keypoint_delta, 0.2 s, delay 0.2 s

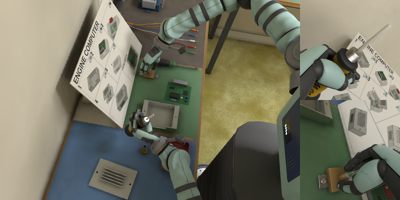R 59 901 672, 0 100 0, -82 0 -57, 22, tips 13 22 105, 17 56 105, 3 57 106. L 10 780 411, -21 -13 97, 96 15 23, 0, tips 12 -40 101, 17 -35 102, 3 -37 102. Base. Camera 1736, 6 86 50, 100 -6 0

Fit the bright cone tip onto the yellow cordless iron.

R500500500489500493510500508t500507500i500494500m500492500 L500500500500500500500500500t515471479i497525479m501509494 B500500500
